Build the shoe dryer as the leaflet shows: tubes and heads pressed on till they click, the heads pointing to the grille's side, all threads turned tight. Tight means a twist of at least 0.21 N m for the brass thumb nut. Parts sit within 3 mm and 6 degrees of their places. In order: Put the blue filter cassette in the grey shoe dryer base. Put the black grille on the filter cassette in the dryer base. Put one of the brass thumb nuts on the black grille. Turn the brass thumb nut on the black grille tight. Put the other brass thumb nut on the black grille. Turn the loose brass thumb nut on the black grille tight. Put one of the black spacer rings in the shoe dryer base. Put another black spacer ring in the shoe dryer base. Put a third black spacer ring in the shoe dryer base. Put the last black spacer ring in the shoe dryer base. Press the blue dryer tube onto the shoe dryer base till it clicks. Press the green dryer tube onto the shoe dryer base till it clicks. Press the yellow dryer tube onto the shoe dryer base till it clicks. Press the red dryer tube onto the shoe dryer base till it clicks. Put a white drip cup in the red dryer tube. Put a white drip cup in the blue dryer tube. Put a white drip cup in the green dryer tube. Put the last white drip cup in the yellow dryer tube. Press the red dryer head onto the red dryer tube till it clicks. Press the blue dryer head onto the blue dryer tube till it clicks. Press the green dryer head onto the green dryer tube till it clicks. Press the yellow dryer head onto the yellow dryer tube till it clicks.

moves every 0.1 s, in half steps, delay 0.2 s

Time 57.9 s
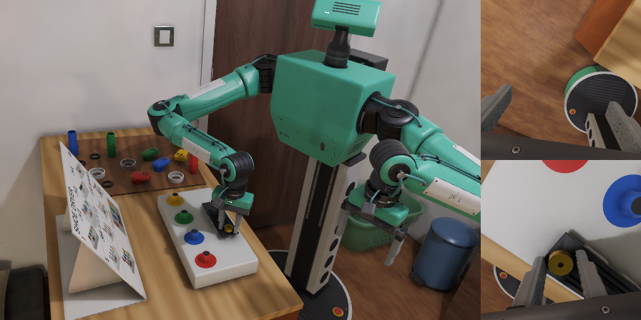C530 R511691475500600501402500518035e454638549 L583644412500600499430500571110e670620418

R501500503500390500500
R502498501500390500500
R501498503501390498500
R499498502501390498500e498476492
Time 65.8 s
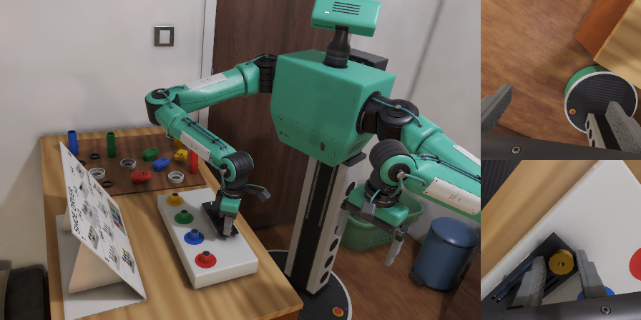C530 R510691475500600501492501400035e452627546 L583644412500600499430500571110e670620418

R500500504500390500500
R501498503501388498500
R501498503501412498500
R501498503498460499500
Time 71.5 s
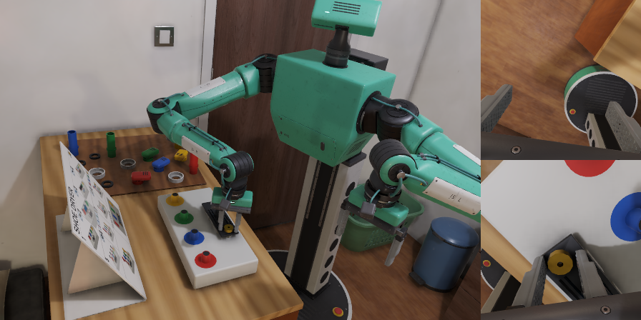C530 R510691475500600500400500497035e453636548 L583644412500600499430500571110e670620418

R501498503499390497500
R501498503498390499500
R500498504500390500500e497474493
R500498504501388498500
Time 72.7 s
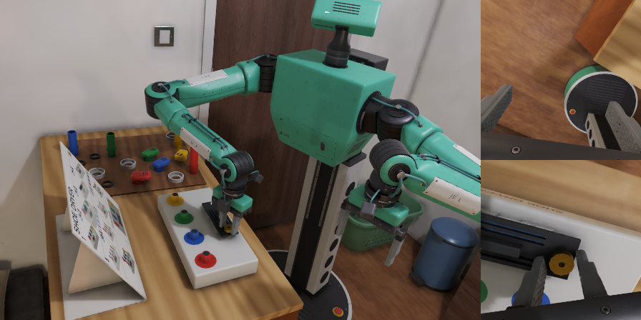C530 R510691475500600500582500443035e451622545 L583644412500600499430500571110e670620418

hold
R500498504500500500494
hold
hold
hold
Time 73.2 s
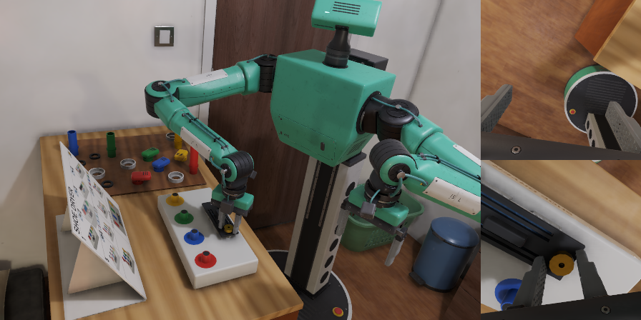C530 R510691475500600500592500460035e451621545 L583644412500600499430500571110e670620418

hold
R499500502500500500494
hold
R498500503500500500494
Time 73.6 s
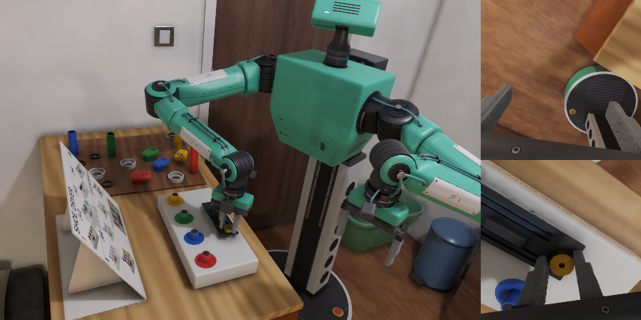C530 R511691475500600500592500460026e451621545 L583644412500600499430500571110e670620418

hold
R499500502500502500494
R499500502500508500500
R498500503499546502500
R498500503499588502500e503512499
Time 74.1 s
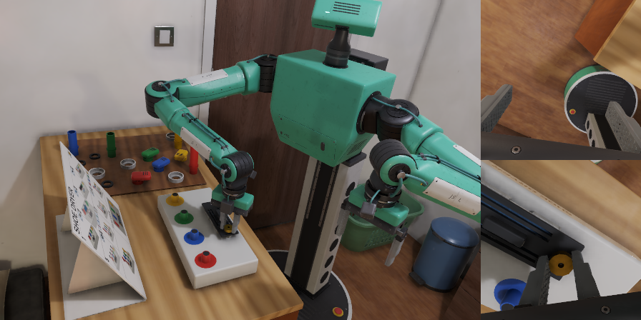C530 R511691475500600500592500460026e451621545 L583644412500600499430500571110e670620418

R498500503499608502500
R498498503499612502500
R498498503501612503500e501514503
R498498503501612503500
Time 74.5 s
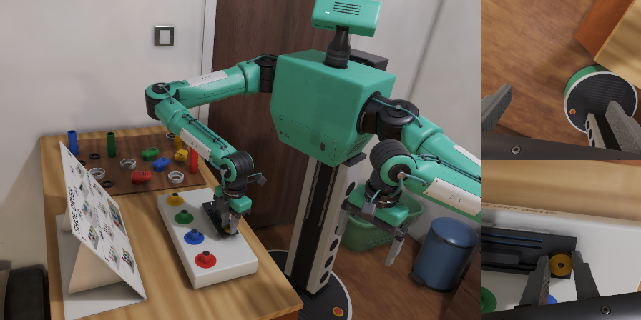C530 R511691475500600500557500418025e451623546 L583644412500600499430500571110e670620418

R498498503501612503500
R498498503501612503500
R498498503501612503500
R498498503501612503500e503518502
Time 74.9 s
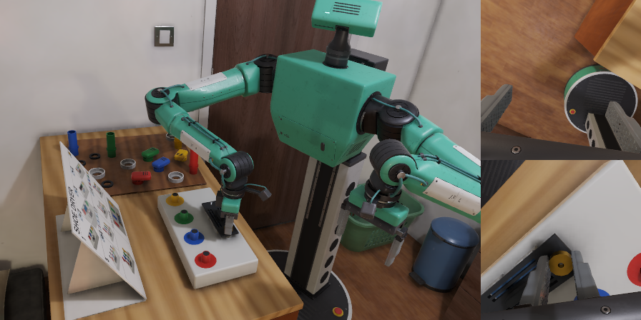C530 R511691475501600500477500403025e452627547 L583644412500600499430500571110e670620418

R497498505501612503500
R499498506501612503500
R500498504501612503500
R500498504501612503500e506522501
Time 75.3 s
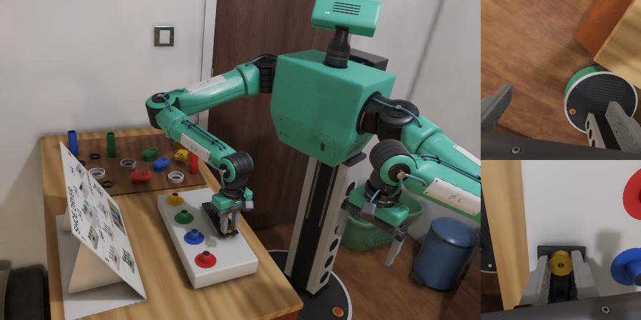C530 R511691475501600500413501451025e452632548 L583644412500600499430500571110e670620418

R500498504500612504500
R500498504500612504500
R500498504499610502500
R500498504499610502500e510526504
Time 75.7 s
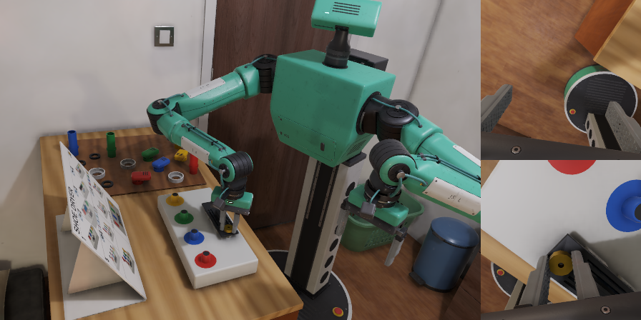C530 R510691475501600500406501533025e453638549 L583644412500600499430500571110e670620418

R500498504499612502500
R501498503499612502500
R501498503499610502500e513528501
R501498503500602500500
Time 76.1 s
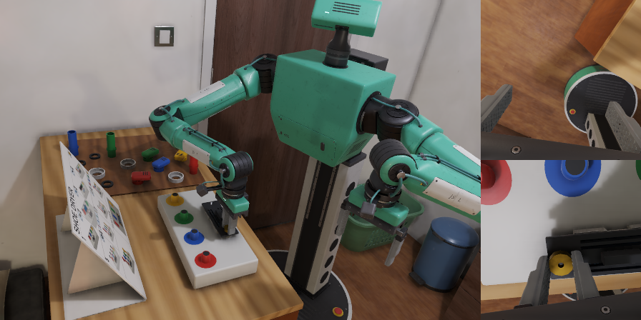C530 R510691475500600500461500592025e455644550 L583644412500600499430500571110e670620418

R501498503500564500500
R501498503500522500500
R501498503500504500500
hold
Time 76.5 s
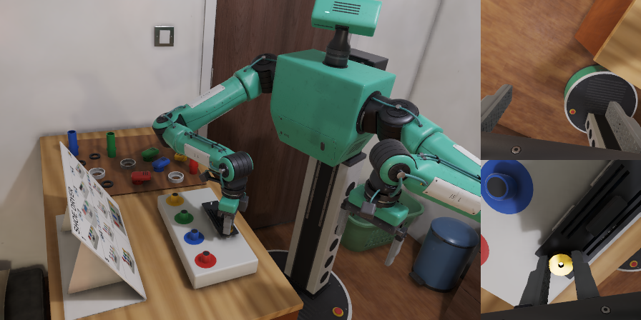C530 R510691475500600500529500596025e458650551 L583644412500600499430500571110e670620418

R501498503500500500510
hold
hold
hold
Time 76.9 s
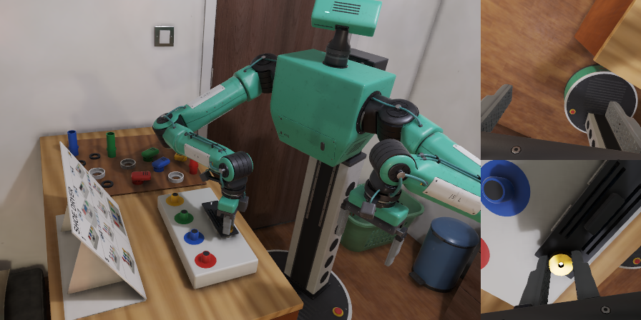C530 R510691475500600500531500595027e458650551 L583644412500600499430500571110e670620418

R501498503500492500500
R501498503500454500500
R499498502500412500500
R498498503500392500500e485464493
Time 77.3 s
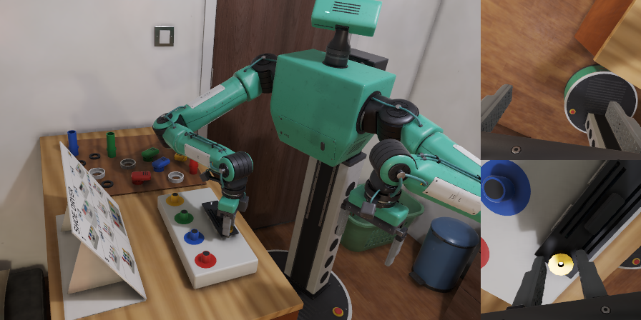C530 R510691475500600500528500596035e458650551 L583644412500600499430500571110e670620418

R500498504501390498500
R501498503501390498500
R499498502501390498500
R501498503499390497500e490466494
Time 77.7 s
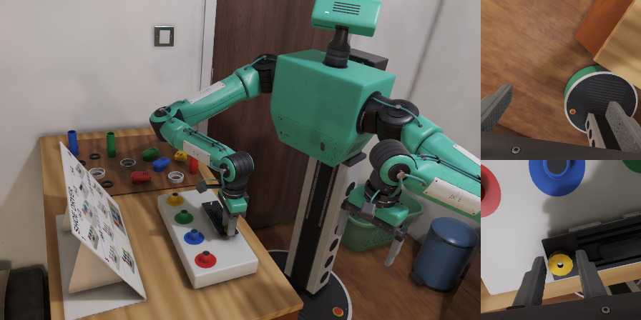C530 R510691475500600500457500590035e455643550 L583644412500600499430500571110e670620418

R500498504501388498500
R500498504501388498500
R501498503501390498500
R501500503500390500500
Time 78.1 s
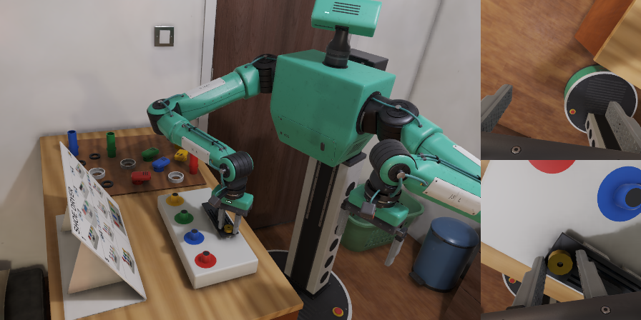C530 R510691476500600500404500528035e453637549 L583644412500600499430500571110e670620418

R501498503499390497500
R501498503501388498500e497476493
R499498502500388500500
R501498503501388498500
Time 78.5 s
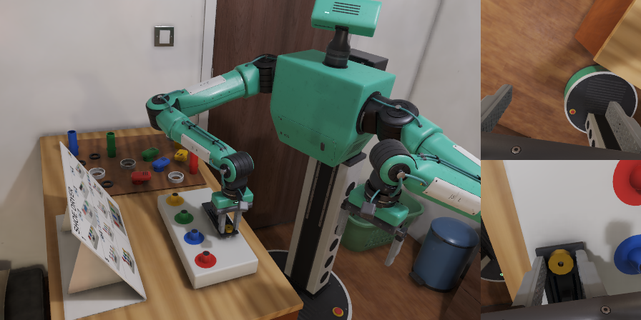C530 R511691476500600500415500448035e452632548 L583644412500600499430500571110e670620418

R501498503501390498500e497476493
R499498502499390497500
R501498503499390497500
R500498504500388500500
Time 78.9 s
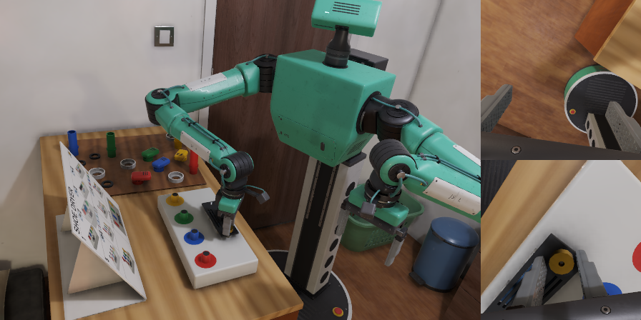C530 R510691475500600501482500402035e452627546 L583644412500600499430500571110e670620418

R500498504500388500500
R499498502501390498500e498478496
R499500502501398498500
R501498503498436499500
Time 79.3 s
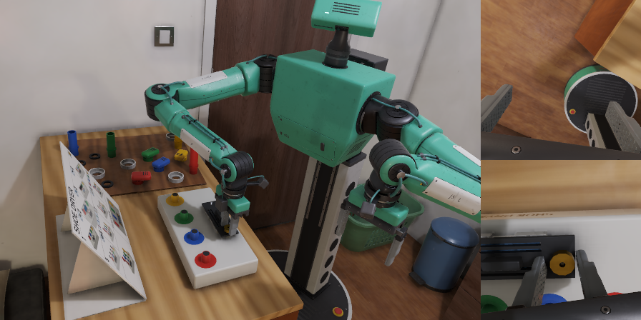C530 R510691476500600500561500421035e451623546 L583644412500600499430500571110e670620418

R501498503
R501498503500498500500
R501498503500500500494
R499498502500500500500
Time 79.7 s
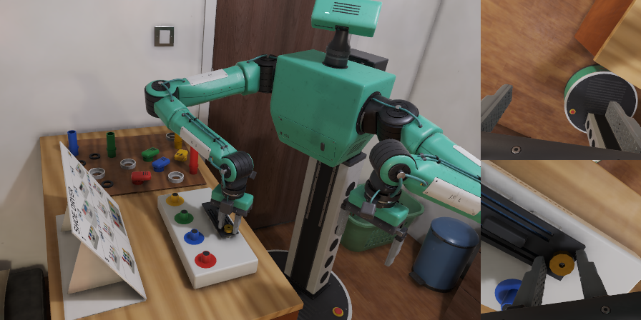C530 R510691475500600500591500459035e451620545 L583644412500600499430500571110e670620418

R499498502500500500494
hold
R498500503500500500494
hold
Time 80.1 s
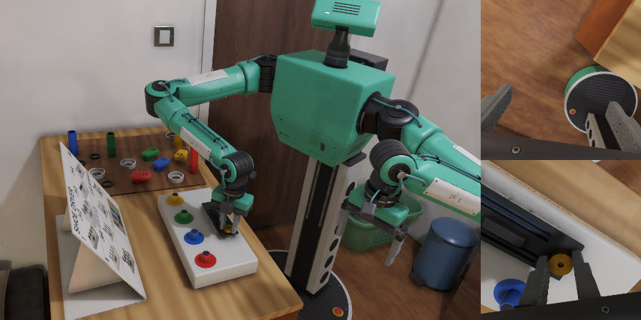C530 R511691475500600500592500460026e451621545 L583644412500600499430500571110e670620418

R498500503500508500494
R498498503499544502500
R498498503499582502500
R498498503499598502500e502512501
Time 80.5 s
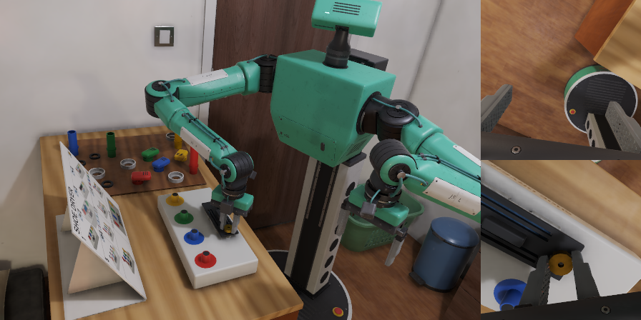C530 R511691475500600500591500458025e451621545 L583644412500600499430500571110e670620418

R498498503499602502500
R498498503501604503500
R498498503501602503500
R498498503501602503500
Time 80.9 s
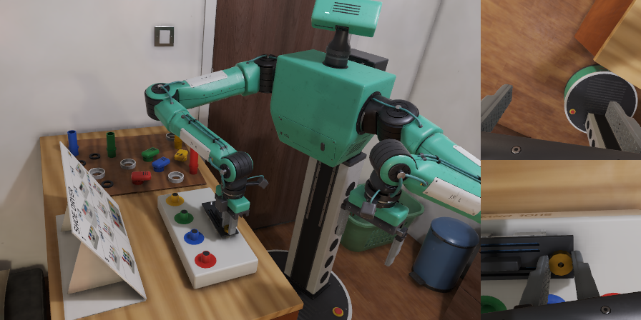C530 R511691475501600500545500411025e451624546 L583644412500600499430500571110e670620418

R498498503501604503500e502512501
R498498503501602503500
R498498503501602503500
R498498503501602503500
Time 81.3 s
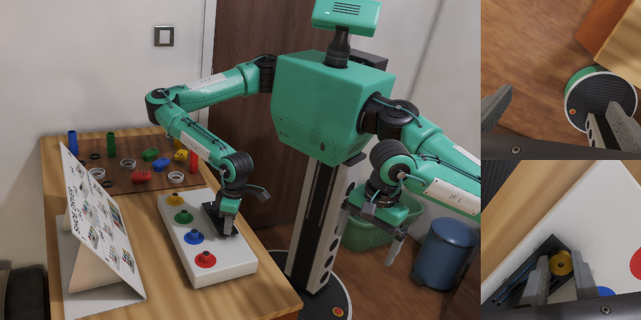C530 R511691475501600500470500405025e452628547 L583644412500600499430500571110e670620418

R498498503501602503500
R498498503501602503500e502516504
R500498504499602502500
R500498504500602504500
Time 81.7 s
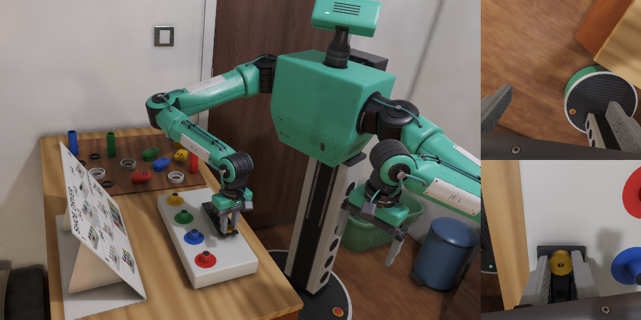C530 R511691475501600500412501452025e452632548 L583644412500600499430500571110e670620418

R500498504501602503500
R500498504501602503500
R500498504501602503500e506520501
R500498504499600502500
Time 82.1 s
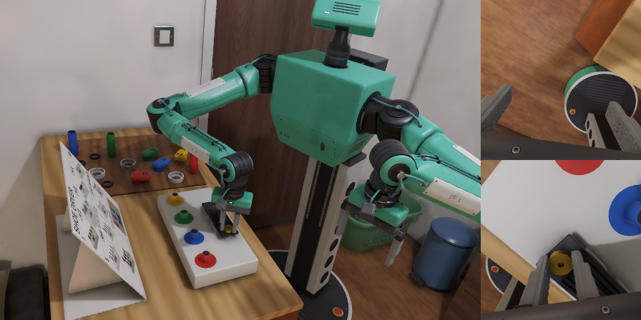C530 R510691475501600500404501526025e453637549 L583644412500600499430500571110e670620418

R500498504499602502500
R500498504501602503500
R499498502499596502500e512524500
R499498502500562500500
